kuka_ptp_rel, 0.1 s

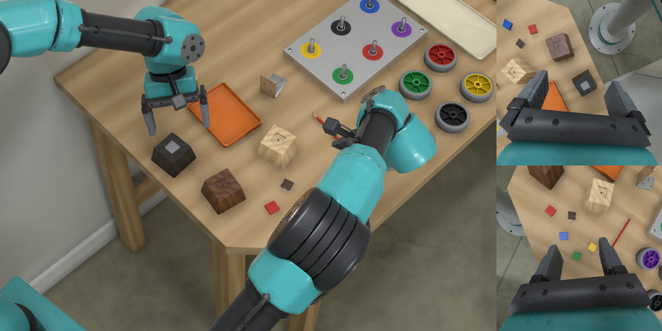R joints -4 41 82 18 63 56, 666 -172 137, -8 58 -81, 88 42 21, 61. L joints -16 29 103 7 62 57, 532 116 177, -25 -38 -89, -69 72 -11, 94. Camera -90 -504 1461, 42 30 -86, 60 -80 1

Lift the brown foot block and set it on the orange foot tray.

R: PTP_REL {A1 0.63, A2 0.92, A3 -0.53, A4 2.28, A5 -0.77, A6 1.51}
R: GRIP(58.0)
L: PTP_REL {A1 0.01, A2 0.96, A3 0.09, A4 1.66, A5 -1.16, A6 1.56}
